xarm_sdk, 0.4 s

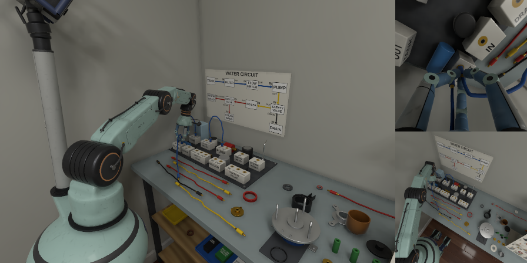R 546 334 79, -23 7 -97, -97 -9 23, 6, tips 0 -10 146, 9 8 147, -9 7 147. Base. Camera -154 -593 590, 62 69 -38, 73 -68 -5
arm.set_servo_cartesian([545.6, 334.0, 78.6, 166.9, 4.9, -86.0])
arm.set_gripper_position(36)
arm.move_thumb(0.0, -9.6, 146.0)
arm.move_index(9.2, 7.8, 146.7)
arm.move_middle(-9.3, 6.7, 146.7)
base.move(0.0, 0.0, 0.0)

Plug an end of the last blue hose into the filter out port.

arm.set_servo_cartesian([544.6, 335.0, 79.7, 166.6, 4.6, -86.0])
arm.set_gripper_position(0)
arm.move_thumb(0.0, -5.9, 144.4)
arm.move_index(2.0, 1.2, 143.2)
arm.move_middle(-2.3, 1.0, 143.3)
base.move(0.0, 0.1, 0.0)
